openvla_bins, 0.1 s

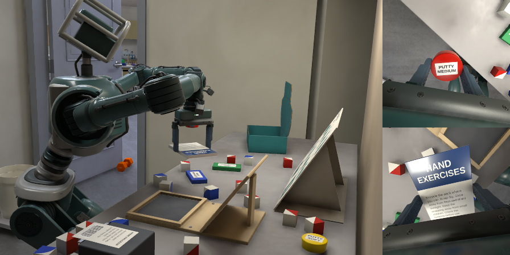R 4 61 1266, -2 98 19, -90 6 -43, 104. L 0 -22 1707, -3 98 19, 11 19 -97, 59. Base. Camera 1218, 3 -98 -19

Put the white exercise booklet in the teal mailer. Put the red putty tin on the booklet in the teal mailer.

133 125 146 128 135 129 224 128 128 128 128 128 128 122 128 128 128
